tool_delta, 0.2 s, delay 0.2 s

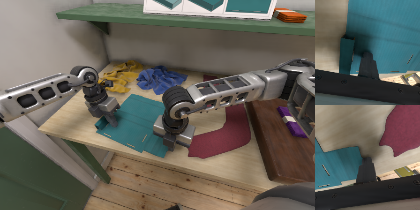R 48 416 218, 1 100 0, 91 -1 -42, 0. L -172 415 318, 22 97 -10, 88 -25 -40, 0. Base. Head -19 45. Camera 430, 0 70 71, 100 0 0

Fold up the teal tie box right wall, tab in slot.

R500491484501500500500 L500499507500500500500 B500500500 E500500
